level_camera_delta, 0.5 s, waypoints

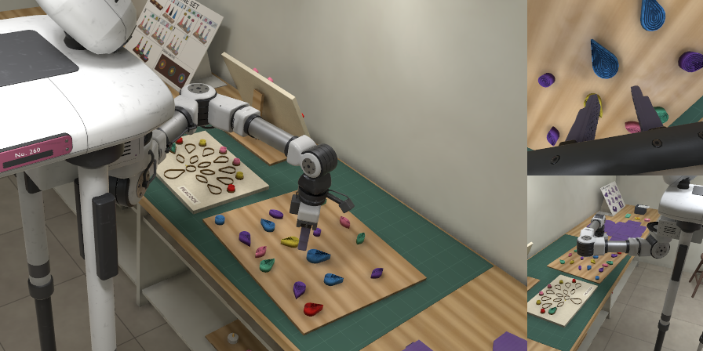R 208 972 1210, 0 100 1, -16 1 -99, 42. Base. Camera 1843, 6 55 83, 99 -11 0

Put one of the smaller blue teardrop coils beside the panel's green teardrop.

R563514426499478499500 B500500500
